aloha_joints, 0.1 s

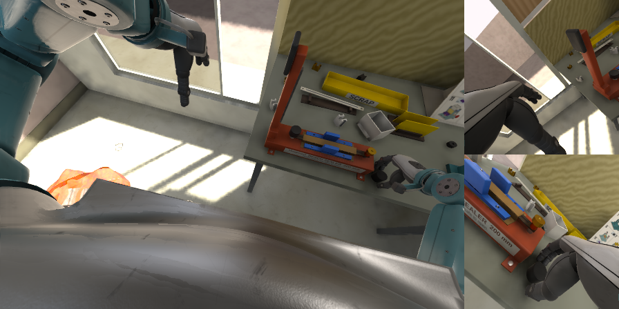R joints -3 22 20 111 29 -71 -6, 414 -415 815, 0 0 -100, 100 -8 0, 51, tips 15 13 125, 24 79 126, 6 79 126. L joints 81 42 -54 142 63 -115 81, 387 158 1107, 0 0 -100, -100 0 0, 96, tips 15 12 123, 21 -106 124, 4 -106 125. Torso joints 327. Base. Camera 121 14 1360, 42 10 -90, 24 -97 0
[1.412, 0.726, -0.934, 2.474, 1.095, -2.013, 1.420, 1.00, 0.015, 0.012, 0.123, 0.021, -0.106, 0.124, 0.004, -0.106, 0.125, -0.047, 0.381, 0.357, 1.938, 0.499, -1.245, -0.104, 0.53, 0.015, 0.013, 0.125, 0.024, 0.079, 0.126, 0.006, 0.079, 0.126, 0.327, 0.000, 0.000, 0.000]

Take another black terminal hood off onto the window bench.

[1.411, 0.727, -0.934, 2.474, 1.094, -2.012, 1.420, 1.00, 0.015, 0.012, 0.123, 0.021, -0.106, 0.124, 0.004, -0.106, 0.125, -0.043, 0.381, 0.362, 1.949, 0.499, -1.260, -0.103, 0.53, 0.015, 0.014, 0.125, 0.024, 0.079, 0.126, 0.006, 0.080, 0.126, 0.327, 0.000, 0.000, 0.000]
